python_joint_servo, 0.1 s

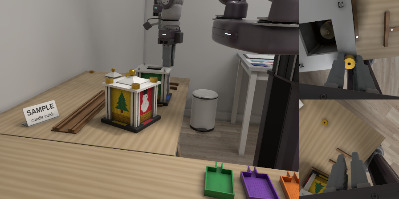R joints 33 -3 42 110 0 31 -153, 303 -344 220, 0 0 -100, -86 -50 0, 13. L joints -47 27 32 98 0 23 -166, 311 -75 131, 0 0 -100, -54 -84 0, 20. Torso joints 775. Base. Camera 452 899 314, -7 -95 -32, -100 7 3
right.servo_j([0.569, -0.055, 0.735, 1.925, 0.003, 0.534, -2.668])
right.gripper.move(0.013)
left.servo_j([-0.812, 0.474, 0.559, 1.710, -0.006, 0.399, -2.896])
left.gripper.move(0.020)
torso.move(0.775)
base.move(0.000, 0.000, 0.000)

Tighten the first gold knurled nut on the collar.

left.servo_j([-0.812, 0.475, 0.558, 1.707, -0.004, 0.404, -2.579])
left.gripper.move(0.035)
